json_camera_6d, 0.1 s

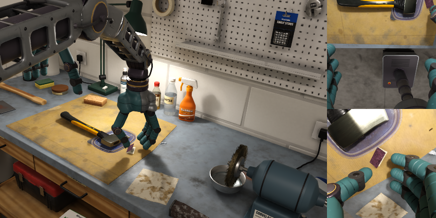R -116 129 1292, -7 90 43, 92 -11 38, 42, tips 0 -37 232, 37 33 235, 0 34 235, -37 34 235. L -405 -112 1176, -6 90 44, 83 29 -48, 202, tips 0 120 232, 37 -117 234, 0 -117 234, -37 -117 234. Camera 755, 6 -90 -44
{"right": {"position": [-0.116, 0.129, 1.292], "rotation": [-0.390, -0.425, 0.817, 0.918, -0.107, 0.382], "gripper": 0.042, "thumb": [0.000, -0.037, 0.232], "index": [0.037, 0.033, 0.235], "middle": [0.000, 0.034, 0.235], "ring": [-0.037, 0.034, 0.235]}, "left": {"position": [-0.405, -0.112, 1.176], "rotation": [0.561, -0.330, 0.759, 0.825, 0.293, -0.482], "gripper": 0.202, "thumb": [0.000, 0.120, 0.232], "index": [0.037, -0.117, 0.234], "middle": [0.000, -0.117, 0.234], "ring": [-0.037, -0.117, 0.234]}}

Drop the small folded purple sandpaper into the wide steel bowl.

{"right": {"position": [-0.121, 0.130, 1.296], "rotation": [-0.408, -0.428, 0.807, 0.910, -0.119, 0.397], "gripper": 0.042, "thumb": [0.000, -0.037, 0.232], "index": [0.037, 0.034, 0.235], "middle": [0.000, 0.033, 0.235], "ring": [-0.037, 0.033, 0.235]}, "left": {"position": [-0.405, -0.112, 1.176], "rotation": [0.561, -0.331, 0.759, 0.825, 0.294, -0.482], "gripper": 0.202, "thumb": [0.000, 0.120, 0.232], "index": [0.037, -0.117, 0.234], "middle": [0.000, -0.117, 0.234], "ring": [-0.037, -0.117, 0.234]}}
